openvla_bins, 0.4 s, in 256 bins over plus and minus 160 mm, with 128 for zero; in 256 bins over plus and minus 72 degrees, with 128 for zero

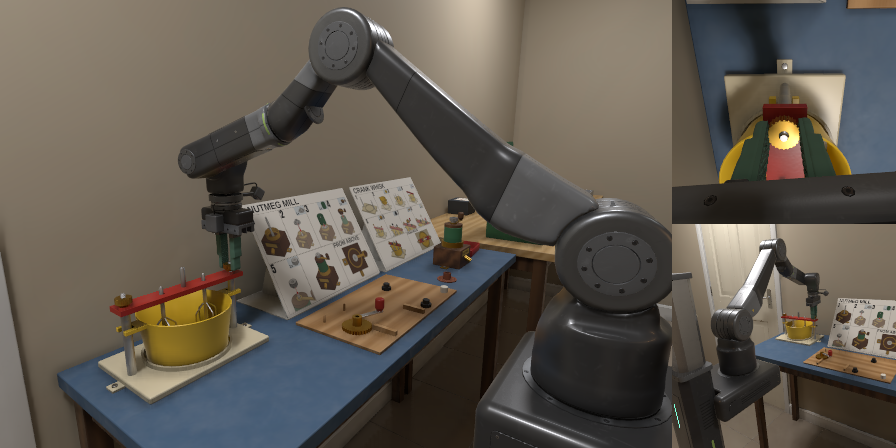R -231 85 888, 0 98 22, 84 12 -52, 25. Base. Camera 434, 0 -98 -21

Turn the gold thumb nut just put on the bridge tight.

128 129 128 128 218 147 1 128 128 128
